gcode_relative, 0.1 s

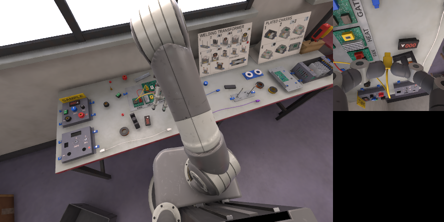R 517 134 146, -17 40 -90, -98 -3 18, 7, tips 0 -17 158, 30 94 177, 0 13 160, -30 94 177. Base. Camera 6 148 852, 49 -7 -87, -13 -99 0

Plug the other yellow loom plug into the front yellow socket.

G91 G1 X10.4 Y3.9 Z-2.0 A4.0 B-0.8 C1.2 S0.0
M100 (thumb) 0.0 1.0 0.0
M100 (middle) 0.0 -1.0 -1.0
